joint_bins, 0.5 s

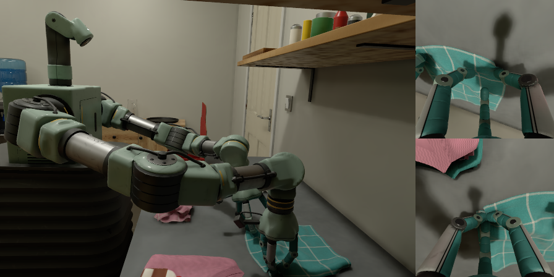R joints 77 36 -78 63 -136 107 116, 615 -318 16, 1 1 -100, 57 82 1, 1, tips 0 -5 147, 8 7 147, -8 6 146. L joints 71 -8 -69 57 -154 92 160, 615 -150 25, 29 -24 -93, -55 75 -37, 40, tips 0 27 147, 24 -14 147, -24 -14 146. Torso joints 307. Base. Camera 386 -898 443, 10 98 -20, 100 -9 4

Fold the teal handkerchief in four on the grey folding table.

128 133 128 156 125 136 147 19 128 128 128 128 128 128 128 128 128 126 142 123 157 126 144 140 74 128 129 128 128 128 128 128 128 128 128 128 128 128
